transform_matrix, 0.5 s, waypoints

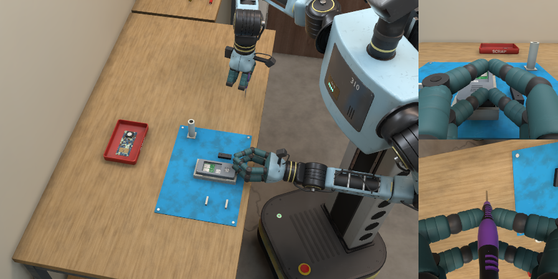R 315 -221 151, 4 2 -100, 62 78 4, 3, tips 18 -10 107, 19 9 108, -19 5 109, -19 -5 109. L 389 -24 51, 87 -48 6, -48 -87 0, 0, tips 19 6 131, 19 -7 131, -19 -6 130, -19 7 129. Base. Camera 707 680 1135, -19 -59 -79, -95 31 0
right matrix: -0.782 0.622 0.044 0.315 0.623 0.782 0.016 -0.221 -0.024 0.040 -0.999 0.151; gripper: 0.003; thumb: 0.018 -0.010 0.107; index: 0.019 0.009 0.108; middle: -0.019 0.005 0.109; ring: -0.019 -0.005 0.109
left matrix: -0.049 -0.484 0.874 0.389 0.025 -0.875 -0.484 -0.024 0.998 -0.002 0.055 0.051; gripper: 0.000; thumb: 0.019 0.006 0.131; index: 0.019 -0.007 0.131; middle: -0.019 -0.006 0.130; ring: -0.019 0.007 0.129
base: 0.000 0.000 0.000

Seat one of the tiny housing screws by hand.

right matrix: -0.782 0.622 0.043 0.315 0.623 0.782 0.016 -0.221 -0.024 0.040 -0.999 0.151; gripper: 0.000; thumb: 0.018 0.000 0.100; index: 0.027 -0.006 0.093; middle: -0.019 -0.013 0.092; ring: -0.019 0.013 0.092
left matrix: -0.045 -0.484 0.874 0.389 0.024 -0.875 -0.484 -0.025 0.999 -0.001 0.051 0.053; thumb: 0.019 0.003 0.129; index: 0.019 -0.004 0.129; middle: -0.019 -0.005 0.129; ring: -0.019 0.007 0.128
